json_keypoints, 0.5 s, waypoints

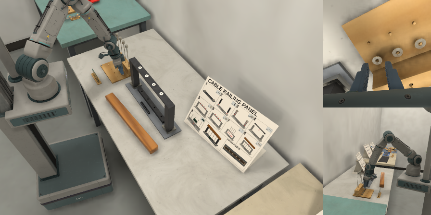R 494 207 53, 17 -2 -98, 11 99 0, 30. Base. Camera 350 -1079 1220, 19 60 -77, 95 -31 0
{"arm": {"points": [473.0, 208.9, 171.6, 491.1, 181.8, 53.4, 496.8, 231.3, 53.5]}, "base": [0.0, 0.0, 0.000]}

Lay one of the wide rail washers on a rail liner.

{"arm": {"points": [474.2, 208.9, 149.3, 492.4, 181.9, 31.2, 498.0, 231.4, 31.2]}, "base": [0.1, 0.0, 0.000]}
